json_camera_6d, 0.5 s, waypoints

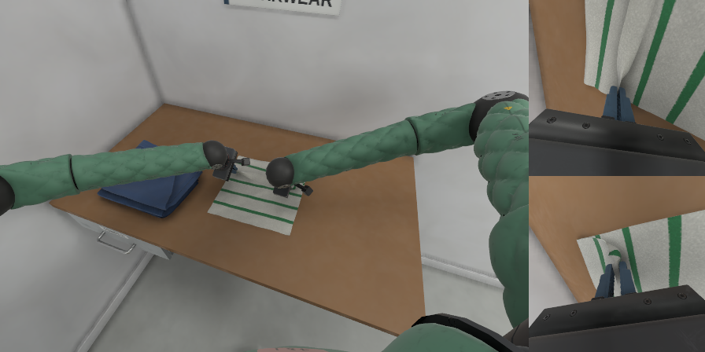R 86 31 885, 18 19 96, -30 95 -13, 11. L -119 -24 933, 18 19 96, -30 95 -13, 2. Base. Head -10 48. Camera 1511, 0 -66 -75
{"right": {"position": [0.086, 0.031, 0.885], "rotation": [0.937, 0.264, -0.230, -0.298, 0.946, -0.130], "gripper": 0.011}, "left": {"position": [-0.119, -0.024, 0.933], "rotation": [0.938, 0.259, -0.232, -0.295, 0.946, -0.135], "gripper": 0.002}, "base": [0.000, 0.000, 0.000], "head": [-0.175, 0.836]}

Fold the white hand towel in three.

{"right": {"position": [0.083, 0.037, 0.881], "rotation": [0.937, 0.264, -0.230, -0.299, 0.945, -0.132], "gripper": 0.024}, "left": {"position": [-0.121, -0.018, 0.928], "rotation": [0.938, 0.261, -0.229, -0.295, 0.947, -0.128], "gripper": 0.022}, "base": [0.000, 0.000, 0.000], "head": [-0.174, 0.836]}
